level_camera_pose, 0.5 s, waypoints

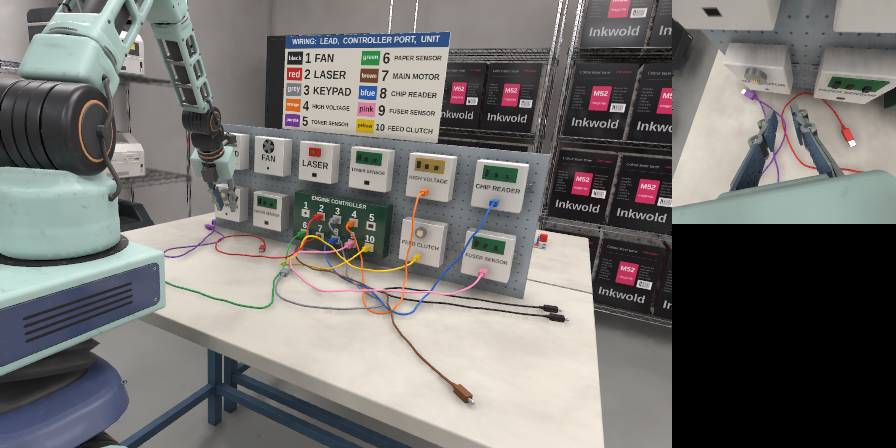R -288 257 1171, 6 81 58, 100 0 -10, 26. Base. Camera 369, 2 24 97, 100 -7 0
R428564543506581558600500490026 B500500500

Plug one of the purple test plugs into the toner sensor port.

R415577554503581558600500495026
